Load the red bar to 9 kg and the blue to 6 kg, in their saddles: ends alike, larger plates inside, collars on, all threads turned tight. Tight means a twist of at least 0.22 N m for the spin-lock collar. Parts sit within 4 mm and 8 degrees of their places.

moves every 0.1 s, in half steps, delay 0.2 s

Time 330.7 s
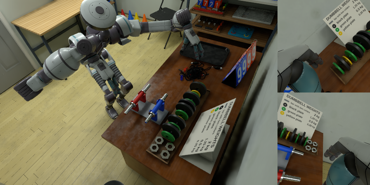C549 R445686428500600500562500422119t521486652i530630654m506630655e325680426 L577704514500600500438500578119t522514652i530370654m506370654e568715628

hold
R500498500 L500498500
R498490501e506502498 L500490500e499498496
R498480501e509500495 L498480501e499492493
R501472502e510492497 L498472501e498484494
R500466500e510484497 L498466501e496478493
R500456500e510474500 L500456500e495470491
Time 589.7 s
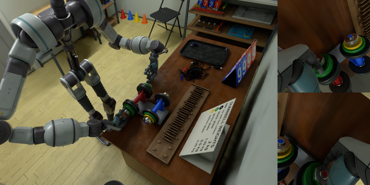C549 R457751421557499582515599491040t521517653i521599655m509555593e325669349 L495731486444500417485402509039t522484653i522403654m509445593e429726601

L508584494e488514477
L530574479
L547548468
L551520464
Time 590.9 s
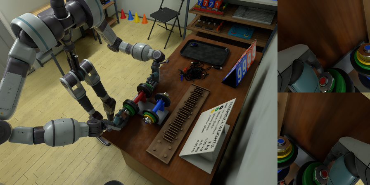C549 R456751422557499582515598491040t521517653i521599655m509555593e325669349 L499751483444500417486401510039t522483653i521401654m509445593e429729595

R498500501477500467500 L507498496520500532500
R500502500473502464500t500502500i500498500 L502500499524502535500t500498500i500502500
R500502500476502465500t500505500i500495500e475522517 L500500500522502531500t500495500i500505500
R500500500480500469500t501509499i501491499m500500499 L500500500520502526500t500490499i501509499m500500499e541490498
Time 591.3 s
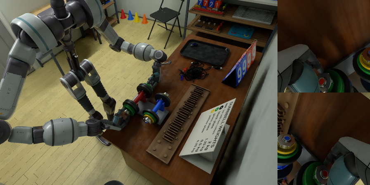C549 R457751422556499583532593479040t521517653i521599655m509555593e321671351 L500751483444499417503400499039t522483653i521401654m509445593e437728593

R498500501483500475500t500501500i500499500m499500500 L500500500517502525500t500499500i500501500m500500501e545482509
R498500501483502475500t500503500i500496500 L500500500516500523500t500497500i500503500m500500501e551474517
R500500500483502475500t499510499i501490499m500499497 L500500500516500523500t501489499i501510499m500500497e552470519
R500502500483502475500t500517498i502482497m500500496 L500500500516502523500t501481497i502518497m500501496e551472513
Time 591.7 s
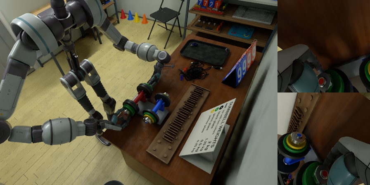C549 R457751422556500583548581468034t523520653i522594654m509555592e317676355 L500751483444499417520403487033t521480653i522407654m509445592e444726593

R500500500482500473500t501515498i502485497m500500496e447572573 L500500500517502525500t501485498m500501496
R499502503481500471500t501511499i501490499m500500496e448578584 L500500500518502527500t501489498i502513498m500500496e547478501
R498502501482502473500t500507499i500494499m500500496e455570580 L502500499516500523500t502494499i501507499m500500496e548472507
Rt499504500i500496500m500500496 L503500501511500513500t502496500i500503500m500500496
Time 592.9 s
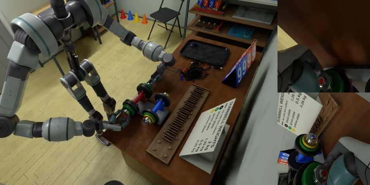C549 R457751421557499582569554453025t522526653i522589654m509555583e301698378 L500751483444500417546417469026t522474653i522411654m509445583e460717597

R503500501517500525500m500500497 L500502500484500477500
R503498501521500530500e551428419 L501502497480500469500t506461488m500499498
R503498501522500531500 L501502497479498470500
R503500501522498531500e549438440 L500502500479498470500t509460488
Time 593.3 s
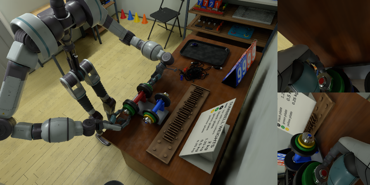C549 R456751422557499582560568459025t519526653i526589655m509555579e308688366 L500751483443500418534409477025t518474653i529413655m509445580e456717600

R502498499522498531500t508538488i503462487e538456459 L500502500478498469500t510461488i500536487
R502500499521498534500e529470472 L502502499478498469500t510462489i499535488
R502500499521498534500t509537489i502463488 L499502498478498469500t510465490i500532489
R504498498530498543500e526486485 L499500498471498459500t507465490i503531490
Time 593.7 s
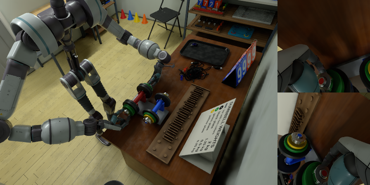C549 R456751422557499582545584470025t519526653i527589655m509555579e314679358 L500751483443499418515402490026t520475653i526413655m509444579e451718603

R504500500545498565500t508536489i502465488 L499500498457498436500t504466491i505530491
R504500500556498582500t506535489i505467489 L499500498446498422500t503465490i505531490
R504500500558498585500t505534490i505468490 L499500498444498418500t502468491i504529491
R504500500554498578500i505469491 L501502497448498425500t502463489i506534489
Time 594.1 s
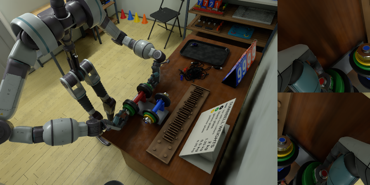C549 R456751422557499582503600499026t523525653i522588654m509555579e323675353 L500751483443499418472406520026t525475653i522412654m509444579e433722606

R504500498545498565500 L499502498456496437500t501461488i506536488
R505502497531498545500t503520496i503482496 L499502498470496457500t500478495i503520495
R505502497516498523500t500502500i500498500 L500502500486498480500t500498500i500502500
Rt501499500i500501500 Lt500501500i500499500
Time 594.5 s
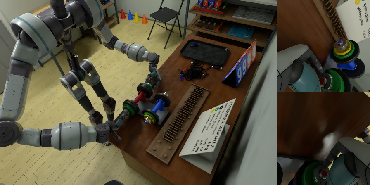C549 R456751422557499582461588528026t522525653i522588654m509555579e331677352 L500751483443500418437435543026t526475653i522412654m509444579e418727602

hold
Rt501500500 Lt499500500i500499500
Rt501500500i500500499 Lt499500500
Rt501496500i500504500 Lt499503500i499496500
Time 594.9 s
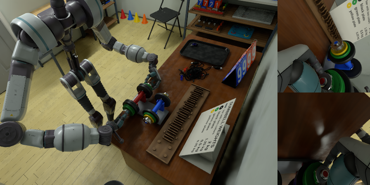C549 R457751422557499582456584531030t522523653i522590655m509555579e335678352 L500751483444500417434440545030t527478654i522410655m509444579e415728600

Rt500493500i499508500m500499506 Lt497506500i499492500m500501506
Rt499492499i499510500m500498509 Lt496507499i500492500m500502509
Rt499496500i500505500m499498509 Lt496504500i500495500m500502509
Rt499500500m499500508 L499500498499500498500t498501500m500500507
Lt499499500i500499500m500500505
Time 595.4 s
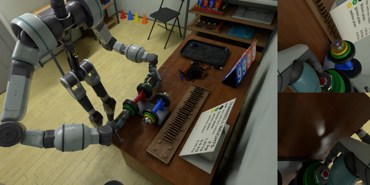C549 R457751422557499582456584531040t522516653i521599654m509554586e335678352 L500751483444500417434440545039t523484653i521402655m509446586e415728600

R498500501 L500502500
R497498504m500501502 L499504503m500500502
R496498502496500496500 L498502501504500507500
R500500500488500486500 L500498500511500517500
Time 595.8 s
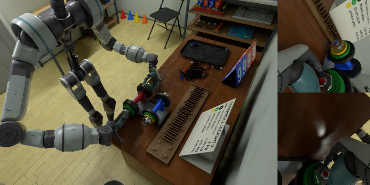C549 R457751422557499582456584531040t521516653i522599654m508554592e335678352 L500751482444500417434441545040t522484653i521401655m509446592e414728600

R503502496479500470500 L502496499521500530500
R502502499469500455500e464488500 L502498499530500543500e558478527
R500502500459502440500t500503500i500497500 L502500499540502558500t500497500i500503500
R498500501450502426500t500505500i500495500 L500500500552502573500t500495500i500505500
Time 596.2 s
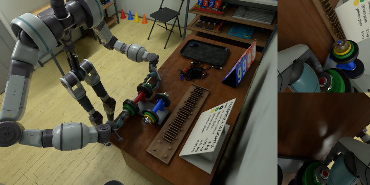C549 R457751422556500583465591524040t521516653i522599654m508555593e332678352 L500751483444499417441430541040t522484653i522401655m509446592e418726603

R498500501446502422500t500501500i500499500 L500500500557502579500i499500500
R497498499448502427500t501511499i501490499m500500498e450504516 L500500500552502573500t500495500i500505500e602476490
R497500499461502443500t502524496i503478496m500499496 L500500500539502557500i501505499m500500498
R497502499480502468500t503535492i505467492 L500500500522502531500t500493499i501508499m500500497
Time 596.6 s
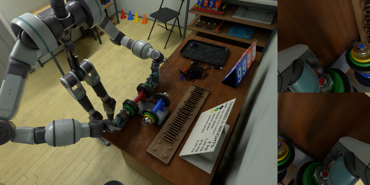C549 R457751422556499583513599492036t521519653i522596655m508555593e321676354 L500751482444499417484402512037t521481653i521403655m509446592e438720607

Rt500497501i499504501m500500502 Lt499500500i500499500m500500501
R499500498499502498500t498496501i498506501 Lt500501500i499498501
Rt500507499i500494500m500501502 Lt501492499i501507499m500500501
Rt501525495i503476495m500500497 Lt502476495i503524495m500500497
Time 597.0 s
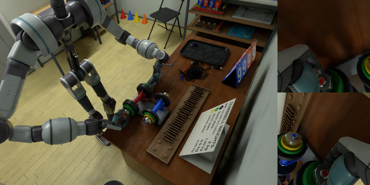C549 R457751422556499583538589475028t522524653i522591654m508554591e316678356 L500751483444499417510401494031t521478653i522407654m509446592e448718604

Rt503539489i506463489 Lt503463490i506536490m500501496
Rt504540487i507463487m500500496 Lt504462489i506534489m500500496
R502500499502500504500t504541487i506462487m500500496 L502500499498500496500t504460488i506536488m500500496
R502500499510500515500m500500496 L502500499490500485500m500500496
